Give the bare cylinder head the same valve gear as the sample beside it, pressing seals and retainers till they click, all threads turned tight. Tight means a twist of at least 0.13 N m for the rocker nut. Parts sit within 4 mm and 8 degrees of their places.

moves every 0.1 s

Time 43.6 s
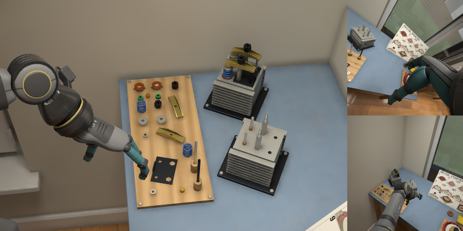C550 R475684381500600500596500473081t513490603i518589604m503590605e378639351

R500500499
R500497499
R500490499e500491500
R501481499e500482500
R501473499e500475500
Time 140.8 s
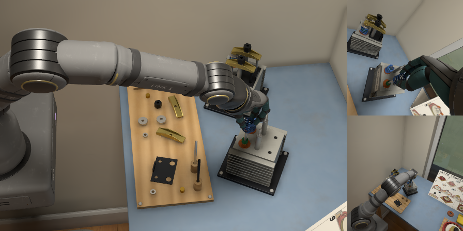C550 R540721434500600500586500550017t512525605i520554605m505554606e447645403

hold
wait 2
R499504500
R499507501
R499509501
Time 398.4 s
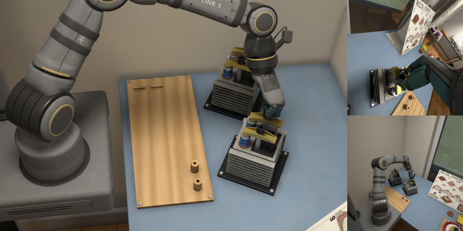C550 R551722442498599512521513403006t514527604i513552606m506538552e468646453

R498499499500565501500
R498499499500565500500t499513496i502485495
R498499500500566500500
R498500500500566500500
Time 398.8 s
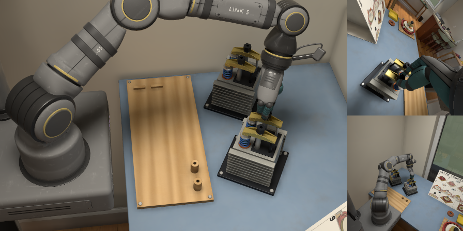C550 R551723442508599510444513418006t513527604i513551606m506538552e481660454

R498500500501566501500
R498499500501558501500
R499499500500538501500
R499499500500517501500
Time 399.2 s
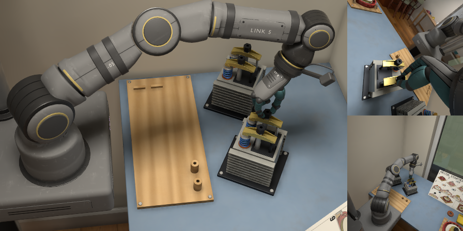C550 R551723442511599504406512467006t513526604i513551605m506538552e491668446

hold
hold
Rt501513496i502488496
R500499500500498499500t500506498i501494498
Rt500499500i500501500
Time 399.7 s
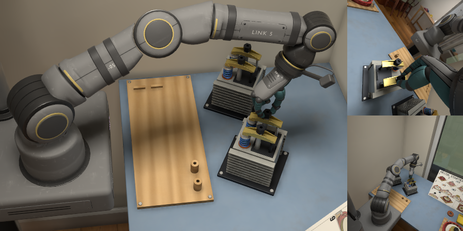C550 R551723442511599504406512468006t513526604i513551605m506538552e491669445

R500499500500493500500
R500499499500477500500t500498500i500501500
R500500499500458500500t500498500i500502500
R500499498500443499500t500496500i500504500
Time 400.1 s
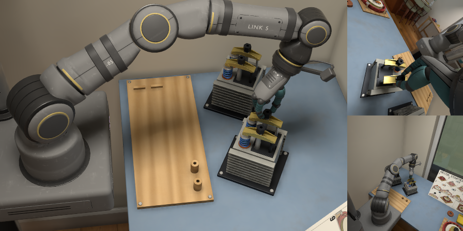C550 R551723442511599506412512453009t513524605i513553606m506538552e489666448

R501499498500437500500i500505500m500499504
R501499498500434500500t500498500m500499505
R501499499499434500500i500501500m500498507
R501499499499434499500m499499506
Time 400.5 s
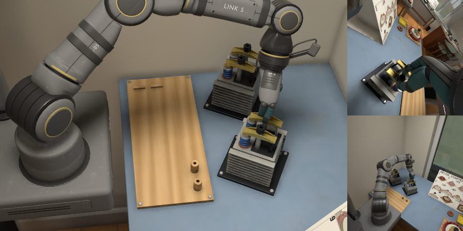C550 R551723442502599513479513403014t513521605i513558606m506537557e476655455

R501499499500434499500m499500505e464464494
R501500499500434500500m500500502
R500500500500434500500m500500502
R500500500500435499500m500500501
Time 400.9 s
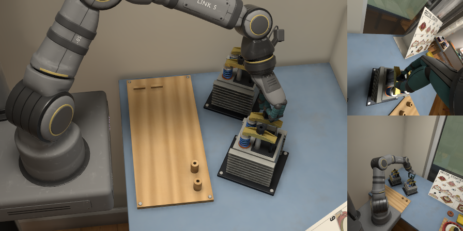C550 R551723442493599511547513413014t513521605i513557606m505536561e465643451

R500500500500435499500
R501500500500436499500
R501499501501437500500
R501498500501439500500
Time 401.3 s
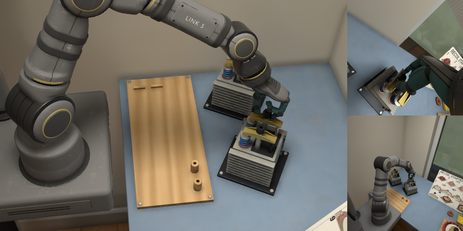C550 R550723442487599502598513483014t513521605i513558606m505536562e463634435

R501498499501440500500
R501498499501439499500
R501498501502437500500
R500498501502435500500
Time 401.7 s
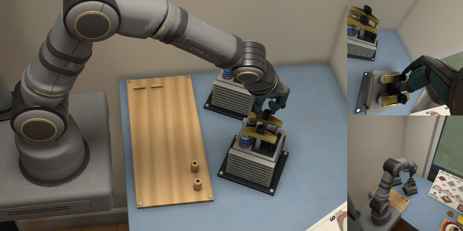C550 R551723442490599492583513554014t513521605i513558606m505536562e468634420

R500499501502435501500
R500499500502435500500
R500499500502435501500
R499499499501434501500
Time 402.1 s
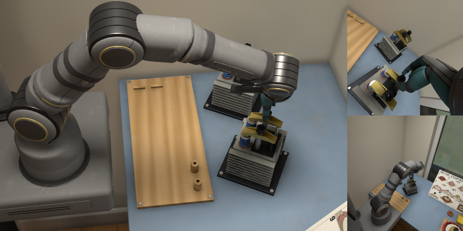C550 R551722442499599487518513598014t513521605i513558606m505536562e479642412

R499500499501435501500
R499500499500435501500
R499501499500436501500
R499500499500451501500
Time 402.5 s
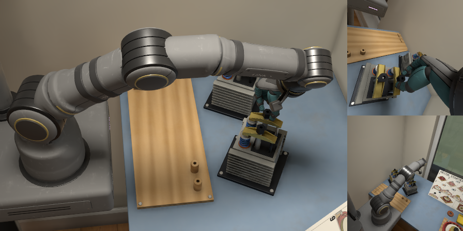C550 R551722442508599490441512580014t513521605i513557606m505536562e490655413

R499500499500473501500
hold
hold
R500500500
Rt500502500i500497500
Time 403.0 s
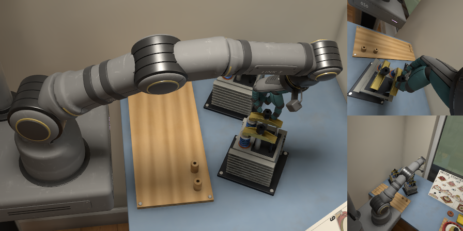C550 R551723442509599492424512564014t513521605i513557606m505536562e493659415

Rt500506500i500493500
hold
Rt500505500i501493500
Rt500501500
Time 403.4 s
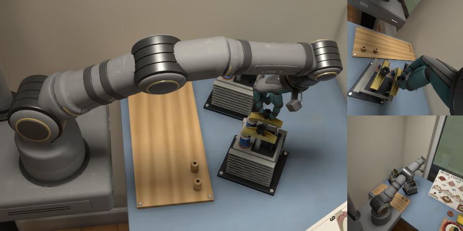C550 R551723442509599492424512564007t513525605i513552606m505536562e493659415

Rt500506498i501492497m500500499
Rt501511496i502488495m500500497
Rt501515495i502485494
R500499499500501499500i502486495m500500497
R500499500500516499500m500500497
R501499500500538500500
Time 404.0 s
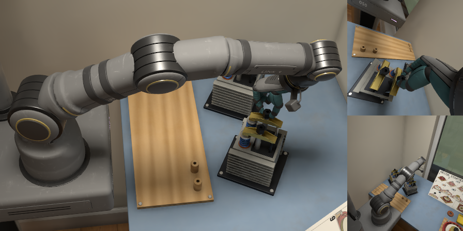C550 R551723442509599492427512567005t513526604i513550605m505537559e493658414

R501499500500556500500m500500497
R502499500500563500500
R501499500500565500500
R501499499500566500500m500500498e465464505
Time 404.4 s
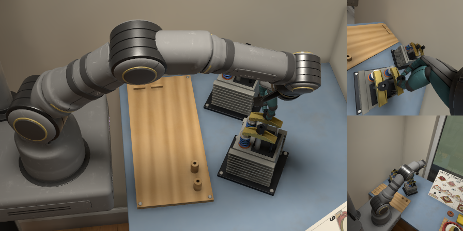C550 R551723442501599487490513599005t512526604i513550605m505537556e483647411

R501499499500566499500
R501500498500565499500
R501500498500565499500t503513496m500501498
R501500498500565500500
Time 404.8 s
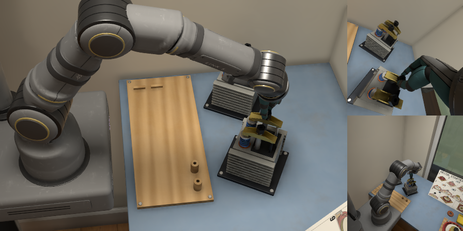C550 R551723442492599491565513575005t512526604i513551606m505537554e472636416

R500500498500564500500
R499500498500561500500
R499500498500560500500
R499500498499560500500
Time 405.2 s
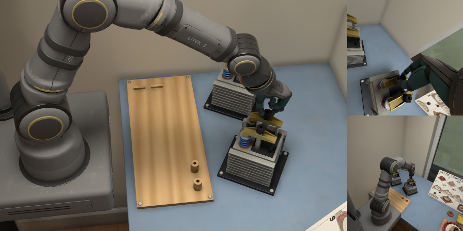C550 R551723442487599500599513508005t512527604i513552606m505538553e464633428

R499500498498562500500
R499500498498564500500
R498500498498565500500e504525550
R498499498498565500500
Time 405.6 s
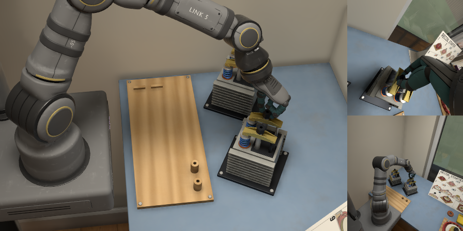C550 R551723442491599510576513436005t513527604i513551606m505538553e464638445

R498499499498565501500
R498500500499565501500
R498500500499565501500
R498500500500565500500
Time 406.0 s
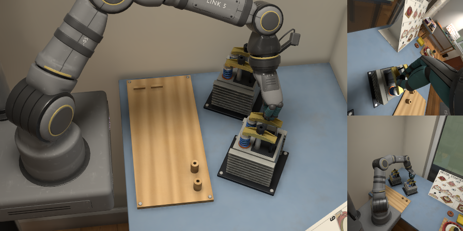C550 R551723442500599513506513401005t514527604i513551606m505538553e472651455

R498500500500565500500
R498500500500565500500
R498500501500565501500
R499500501501565501500
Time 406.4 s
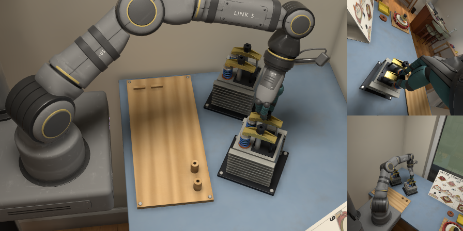C550 R551723442509599508432512427005t514527604i513551606m505538553e485663452

R499499501501554501500
R499499500501533501500
hold
R500499500500503500500
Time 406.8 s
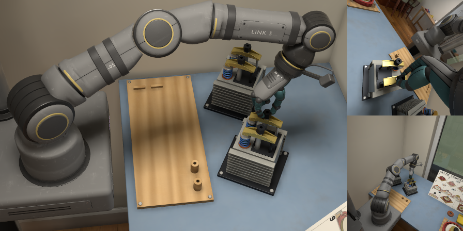C550 R551723442511599504406512468006t514526604i513551606m505538553e491669445

hold
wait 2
Rt500507498i501492497
R500499500500498500500t500501500i500499500
R500499500500497499500t500499500i500501500
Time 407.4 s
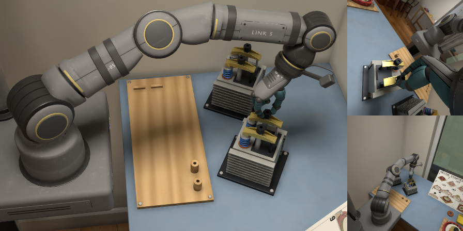C550 R551723442511599504406512468007t514525604i513552606m505538553e492669445

R500500500500493499500t500498500i500501500
R500500499500477499500t500498500i500502500
R501500498500458500500t500497500i500502500
R500499498500444500500t500497500i500504500
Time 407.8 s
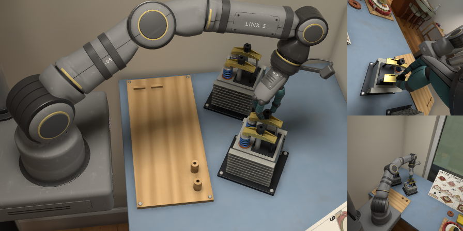C550 R551723442510599508422513439011t514523604i513555606m505538553e489666449

R501499498500438500500t500499500
R501499498500435500500i500502499
R501499499499434500500i500502500m500499503
R501499499499434500500t499499500i500501500m500500505
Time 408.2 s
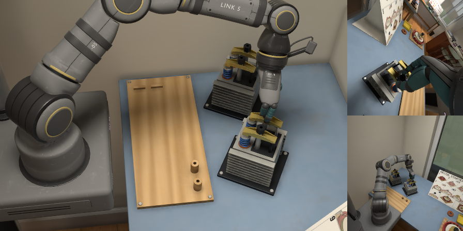C550 R551723442501599513488513402013t514522604i513558606m505537554e477655455

R500499499499435499500t499499500m500500505
R501499499500435499500m500500505
R501500500500435499500m500500502
R501500501500435500500i500499500m500500502
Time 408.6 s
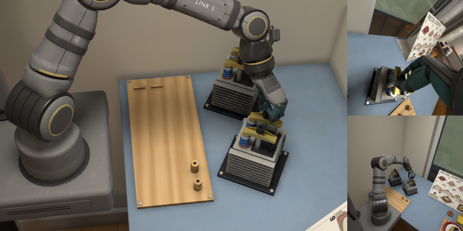C550 R551723442492599510563513423014t513521604i513558606m505537559e466642450

R500500500500435500500m500500502
R500500500501435500500
R500500500501436500500m500500502
R501499500501438499500
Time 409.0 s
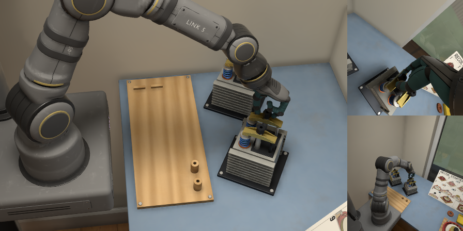C550 R550724442486599501599514492013t513521604i513558606m505537561e463634435

R501498500501439499500m500500501
R501497500501439499500
R501498501501437500500
R500498501501436500500
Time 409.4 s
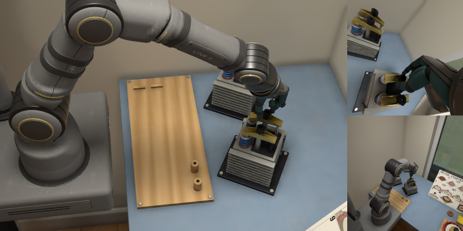C550 R551723442490599491578513562013t513521604i513557606m505537562e468634419

R500499500502435500500e529520476
R500499500502434500500
R499501499501434501500
R499501499500435501500
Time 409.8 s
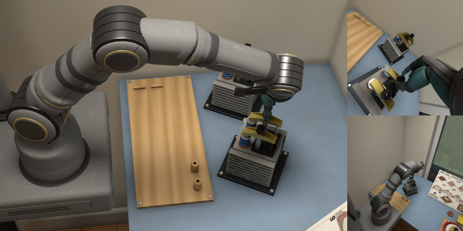C550 R551723443500599488508512599013t513521604i513557606m505537562e479642412

R499501499500435501500
R499500499500436501500
R499500498500437501500
R499500499500454500500
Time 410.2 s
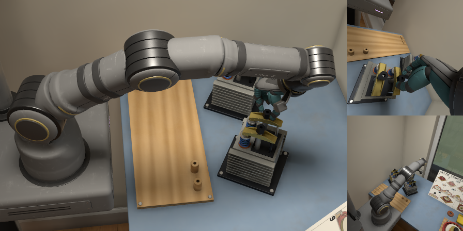C550 R551723442508599491436512576013t513521604i513557606m505537562e490655413

R499501499500475500500
hold
hold
hold
Rt500501500i500497500
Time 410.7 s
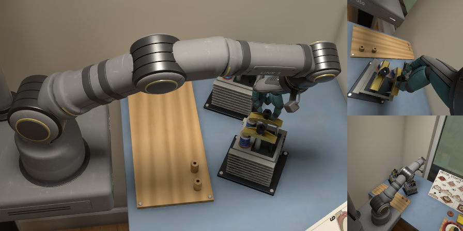C550 R551723442509599492427512567013t513521604i513557606m505537562e493659414

Rt500505500i500494500
Ri500493500
Ri500493499
Rt499499500i500494500
Rt500504499i501494498
Rt501510497i502489496m500500498
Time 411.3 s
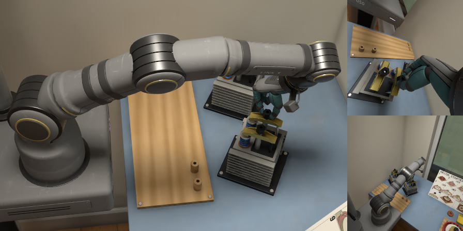C550 R550723442509599492427512567007t513524605i513551606m505537562e493659414

Rt501515495i502486494m500500497
R501499499500502500500i502487495
R501499499500518500500t501514496i503486495m500500497
R501499500500539500500
R501498500500557500500m500500497
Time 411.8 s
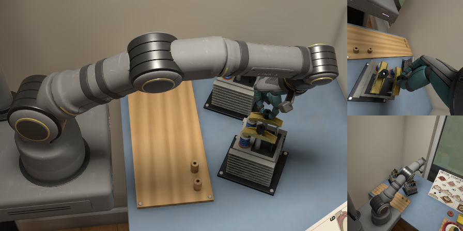C550 R551723442507599490441512580005t512526604i514550606m505537558e491656413

R501498499500564500500
R501499499500565500500
R501499499500565500500t503513496m500500498
R501499499500565500500
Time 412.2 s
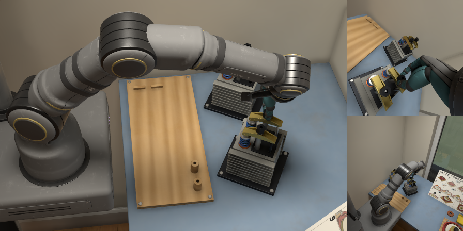C550 R551723442498599488515513598005t511526604i515550606m505537556e480643411

R500499498500566500500
R500499498500566500500t505513496m500500498
R500499497500565499500
R499500497500563499500
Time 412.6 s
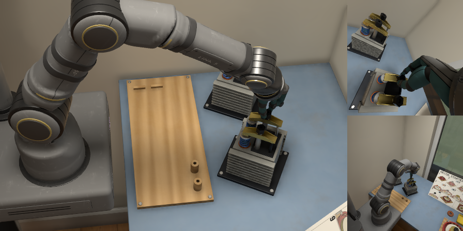C550 R551723442489599493581513557005t512527604i515551606m505537554e469635418

R499500498500562500500
R499500499500561500500
R499499499500561500500e489505551
R499499498499562499500
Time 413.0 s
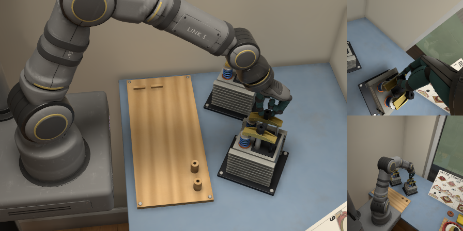C550 R551723442487599503598513486005t513527604i515552606m505537553e464634433

R499499498498564500500
R498499498498565500500
R498499499498565500500
R498499499499565500500
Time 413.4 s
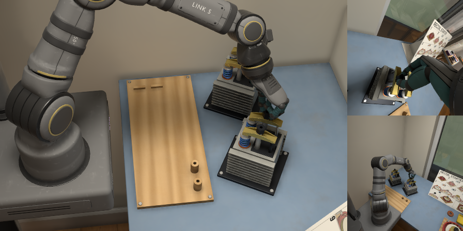C550 R551723442492599511559513420005t514527604i515551606m505537553e465641449

R499499500499565500500
R499499500500565500500
R499499500500565500500
R499499500500564500500
